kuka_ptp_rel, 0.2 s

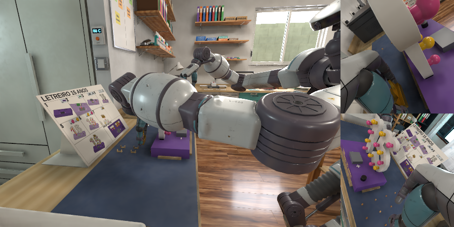R joints 93 63 -41 112 85 -79 2, 701 -295 217, 2 0 -100, 77 64 1, 14, tips 22 34 153, 23 82 155, 9 54 92. L joints 108 29 -71 66 103 -74 -54, 885 87 67, 1 1 -100, -9 100 0, 31, tips 22 -23 153, 22 -93 155, 9 -54 85. Torso joints 387. Base. Camera 683 716 354, 12 -96 -27, -99 -13 0

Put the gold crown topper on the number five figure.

R: PTP_REL {A1 -0.02, A2 -0.03, A3 -0.02, A4 -0.07, A5 -0.01, A6 0.02, A7 -0.05}
L: PTP_REL {A1 2.87, A2 -0.41, A3 1.35, A4 0.23, A5 0.69, A6 -3.21, A7 2.03}
L: GRIP(15.6)
L: SET_thumb({thumb_x 0.1, thumb_y -1.1, thumb_z -0.4})
L: SET_middle({middle_x -0.1, middle_y -0.1, middle_z -2.0})
